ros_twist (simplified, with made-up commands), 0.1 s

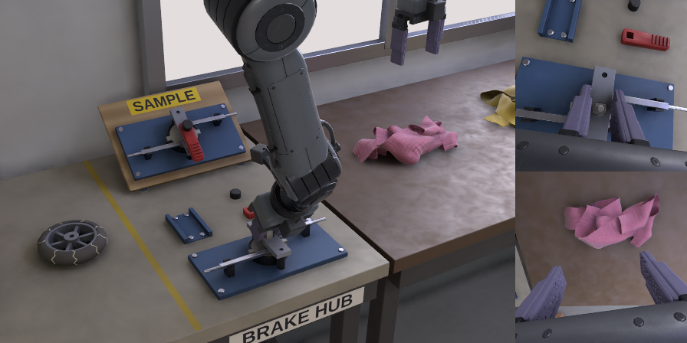R 552 -24 237, 0 1 -100, 28 -96 0, 94. L 322 395 58, 59 6 -80, 12 -99 1, 27. Base. Camera -606 781 759, 80 -32 -50, -37 -93 0

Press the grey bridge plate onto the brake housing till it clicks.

right_twist: {linear: {x: 0.000, y: 0.000, z: 0.000}, angular: {x: 0.00, y: 0.00, z: 0.00}}
right_gripper: {position: 0.094}
left_twist: {linear: {x: 0.000, y: 0.000, z: 0.000}, angular: {x: 0.00, y: 0.00, z: 0.00}}
left_gripper: {position: 0.000}
cmd_vel: {linear: {x: 0.000, y: 0.000}, angular: {z: 0.00}}
